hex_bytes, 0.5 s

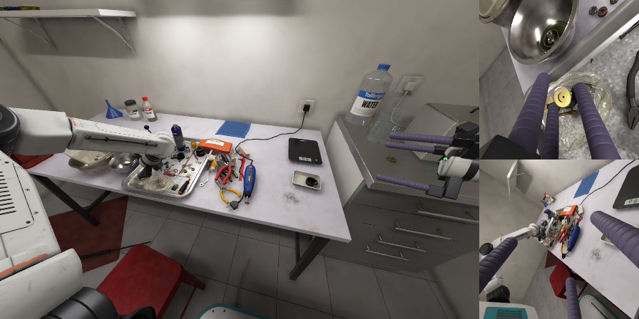R 391 261 328, -74 24 62, 66 13 74, 116. L -471 533 533, -70 71 10, 49 38 78, 42. Camera 1314, 0 65 76, 100 0 0

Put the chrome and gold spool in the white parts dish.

8008008008008008000007FB7FE808800800800B85
